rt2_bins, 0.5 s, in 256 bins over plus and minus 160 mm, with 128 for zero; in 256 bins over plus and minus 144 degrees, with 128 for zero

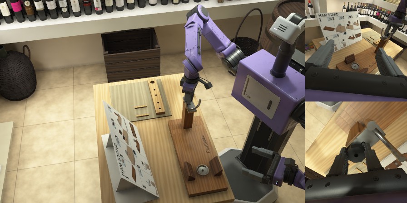R 400 -194 233, -1 0 -100, 85 52 -1, 38. L 488 250 342, 39 -90 -19, -92 -40 1, 94. Camera 1109 550 1311, -38 -56 -73, -82 57 -1

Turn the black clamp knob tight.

0 128 128 128 128 128 184 110 128 128 128 128 128 128 0
